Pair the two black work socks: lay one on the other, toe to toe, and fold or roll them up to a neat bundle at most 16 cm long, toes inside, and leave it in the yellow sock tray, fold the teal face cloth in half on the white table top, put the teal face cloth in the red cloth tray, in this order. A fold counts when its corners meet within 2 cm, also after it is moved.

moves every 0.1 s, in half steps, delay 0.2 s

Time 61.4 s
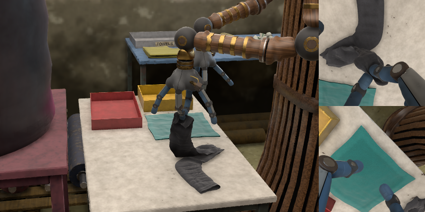C521 R547659742500600500517500401049t500465679i646500657m500534678r354500657e634550783 L520654632500600500463500407000t500507677i616500677m499488676r384500677e616573594

L491550480500482500500
L495546483500484502500
L498536488500488502500
L499524492500492502500
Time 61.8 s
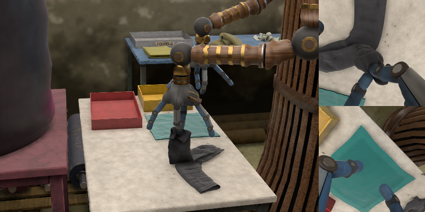C521 R547659742500600500517500401049t500465679i646500657m500534678r354500657e634550783 L518664628500600500475501403000t500507677i616500677m499488676r384500677e615573597

L499510494
L501502496
hold
hold
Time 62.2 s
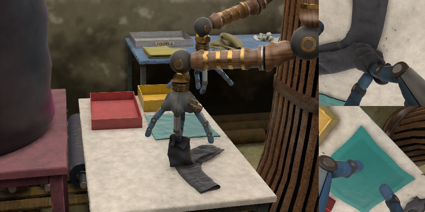C521 R547659742500600500517500401049t500465679i646500657m500534678r354500657e634550783 L517668627500600500478500402000t500507677i616500677m499488676r384500677e614573598

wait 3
L505500493498496500500
L510502485498492500500
L518504477496488501500
L523504467496486501500
